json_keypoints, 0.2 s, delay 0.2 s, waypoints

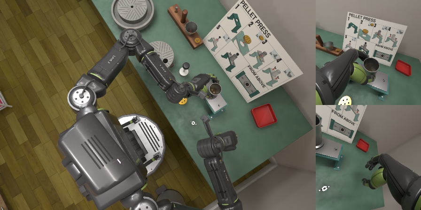R 450 -180 167, 3 -1 -100, 94 -33 3, 37, tips 15 21 124, 24 73 126, 6 73 125, -10 40 66, -22 39 60. L 530 16 179, 42 -56 -71, -81 -59 -1, 48, tips 15 -17 124, 24 -80 125, 6 -80 125, -10 -40 61, -21 -40 55. Base. Camera 212 -32 1106, 7 12 -99, 86 -52 0
{"right": {"points": [446.9, -178.4, 287.2, 423.4, -170.5, 166.5, 476.7, -188.9, 168.0], "thumb": [15.2, 21.1, 124.2], "index": [24.0, 72.6, 125.7], "middle": [6.0, 72.7, 125.4], "ring": [-10.2, 40.1, 65.7], "little": [-21.7, 39.2, 59.7]}, "left": {"points": [479.4, 83.0, 264.4, 502.3, -4.4, 178.6, 557.1, 35.7, 179.2], "thumb": [15.4, -17.2, 124.3], "index": [23.7, -80.2, 125.5], "middle": [6.2, -80.0, 125.3], "ring": [-10.0, -40.1, 60.9], "little": [-20.9, -39.7, 55.3]}, "base": [0.0, 0.0, 0.000]}

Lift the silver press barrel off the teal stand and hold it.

{"right": {"points": [447.3, -178.3, 287.1, 412.0, -167.1, 166.1, 488.1, -192.9, 168.2], "thumb": [15.2, 9.1, 124.2], "index": [24.0, 84.6, 125.7], "middle": [6.0, 84.7, 125.4], "ring": [-10.2, 40.0, 65.7], "little": [-21.4, 39.3, 59.8]}, "left": {"points": [480.4, 83.2, 281.2, 508.2, 0.1, 194.9, 552.1, 31.3, 195.8], "thumb": [18.2, -48.6, 115.3], "index": [21.8, -61.6, 122.5], "middle": [6.1, -62.3, 121.2], "ring": [-10.0, -41.0, 57.2], "little": [-21.1, -40.2, 53.4]}, "base": [0.2, 0.1, 0.001]}
